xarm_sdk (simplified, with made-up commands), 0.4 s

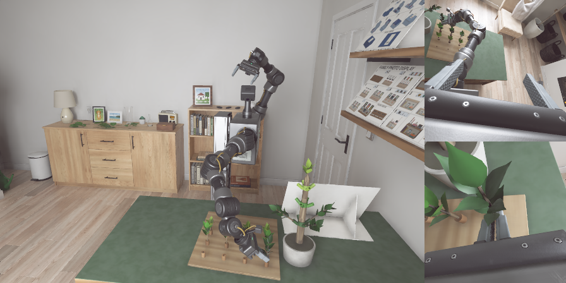R 230 -819 850, 71 14 -69, 20 -98 0, 5. L 29 -176 1533, -32 -74 -59, -93 13 35, 110. Base. Camera 211 -1751 1627, -21 93 -29, 97 23 1
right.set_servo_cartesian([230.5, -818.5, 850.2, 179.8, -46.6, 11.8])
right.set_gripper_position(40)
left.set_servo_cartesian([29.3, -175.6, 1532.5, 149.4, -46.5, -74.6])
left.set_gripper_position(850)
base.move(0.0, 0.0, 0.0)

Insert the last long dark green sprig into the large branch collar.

right.set_servo_cartesian([230.6, -818.8, 860.9, 179.8, -46.6, 11.7])
right.set_gripper_position(0)
base.move(0.0, 0.1, 0.0)
